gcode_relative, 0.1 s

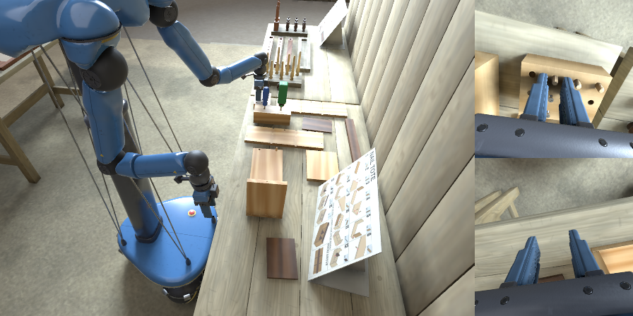R 324 -243 120, 12 -1 -99, 0 100 -1, 41. L 402 588 57, 0 0 -100, -4 100 0, 20. Base. Camera 531 -864 993, -12 71 -69, 99 16 -1

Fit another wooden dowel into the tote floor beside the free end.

T2 G91 G1 X0.0 Y0.0 Z0.0 A0.0 B0.0 C0.0 S0.1
